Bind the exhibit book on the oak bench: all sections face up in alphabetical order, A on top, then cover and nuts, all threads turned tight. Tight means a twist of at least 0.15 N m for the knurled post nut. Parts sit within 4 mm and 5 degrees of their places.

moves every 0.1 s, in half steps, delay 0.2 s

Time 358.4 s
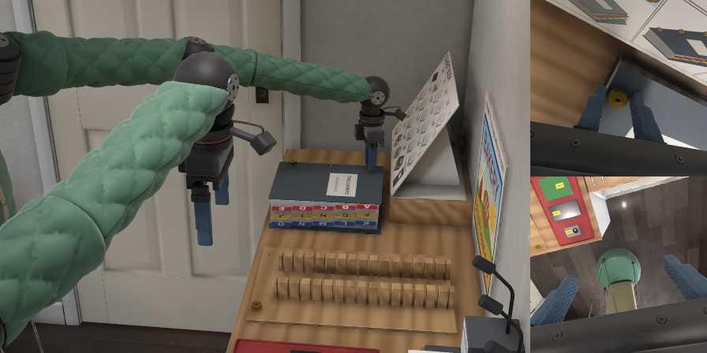C527 R475648509500600500485500401110e416611398 L564746751500600500519500402032e445654719

L496496496500384500500
L496494498502386500500
L496494498500386500500
L496494496500386500500e528508466
L496494496500386500500
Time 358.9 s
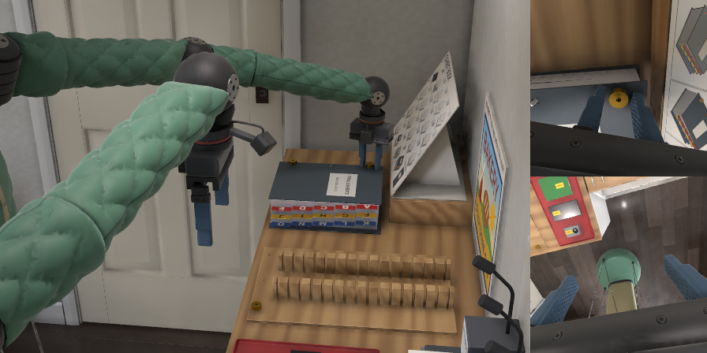C527 R475648509500600500485500401110e416611398 L564746751500600500593500464032e445655720

L498492496500384500500
L496496498500386500500
L496496498502388500500e524510471
L494494498502396500500
L496492498500414498500
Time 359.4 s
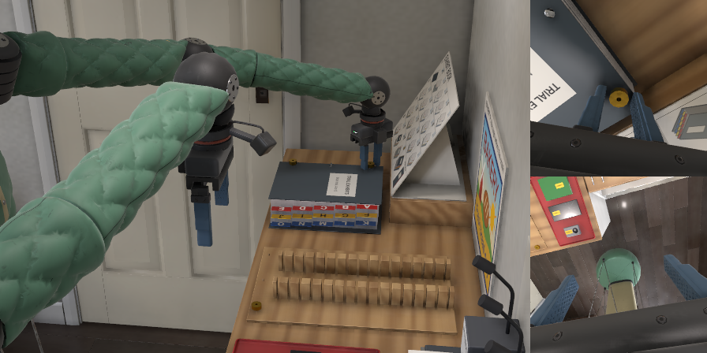C527 R475648509500600500485500401110e416611398 L564746751500600500579501561032e446655719

L496494498500446498500
L496496496
hold
hold
L496494498500534500468
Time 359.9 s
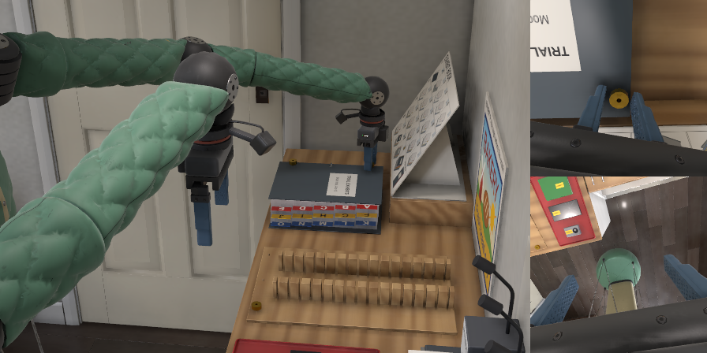C527 R475648509500600500485500401110e416611399 L564746751500600500539500592032e445655720

L496494498500570500500
L496494496500596500500e532508466
L496496496500608500500
L496496496500614500500
L496496496500616500500
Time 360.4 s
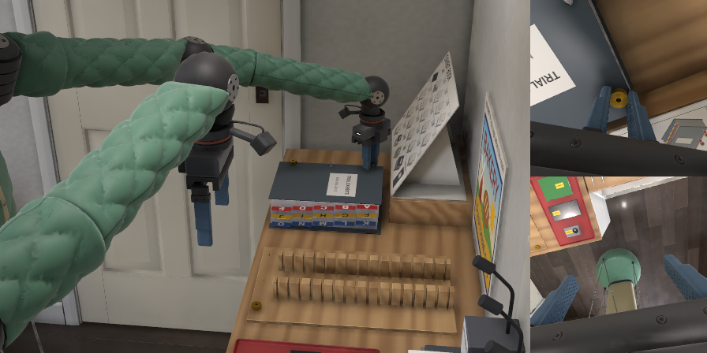C527 R475648509500600500485500401110e416611398 L564746751500600500579500562020e445655720

L496496496500618500500e528512466
L496496496500614500500
L496496496500616500500
L496496496500616500500
L496496496500614500500e528510466
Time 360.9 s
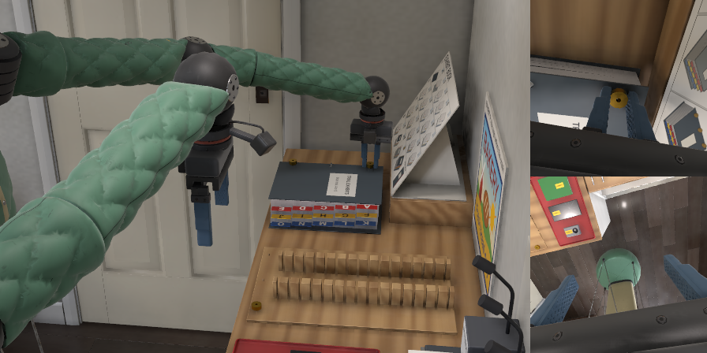C527 R475648509500600500485500401110e416611398 L564746751500600500594500465020e445654719

L496496496500616500500
L496496496500616500500
L496496496500616500500
L496496496500616500500e526510469
L496496496500614500500
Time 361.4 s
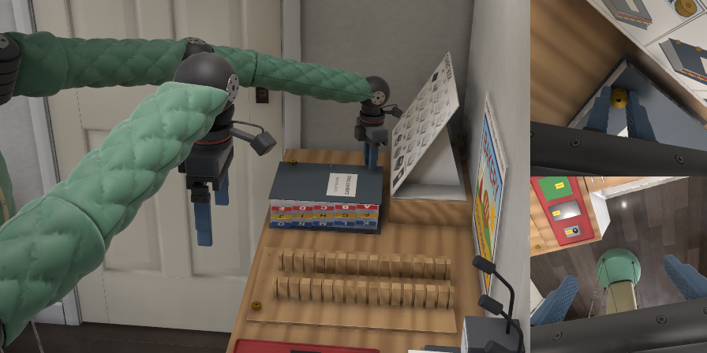C527 R475648509500600500485500401110e416611398 L564746751500600500519500402020e445655719

L496496496500616500500
L496496496500614500500
L496496496500616500500e526508467
L496496496500616500500
L496496496500614500500
